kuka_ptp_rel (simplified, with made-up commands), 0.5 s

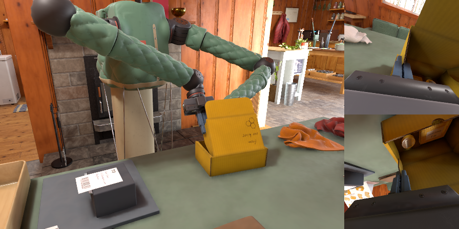R joints 99 28 -120 118 -139 80 122, 750 -60 138, 67 -18 -72, 30 95 4, 2. L joints 61 46 -95 115 -30 -63 105, 803 120 102, 98 -17 -11, -17 -98 5, 2. Torso joints 677. Base. Camera 1364 -545 470, -82 47 -33, 50 87 -1

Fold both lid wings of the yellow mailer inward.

R: PTP_REL {A1 -0.08, A2 0.15, A3 0.14, A4 -0.03, A5 0.01, A6 -0.14, A7 0.01}
R: GRIP(18.2)
L: GRIP(0.0)
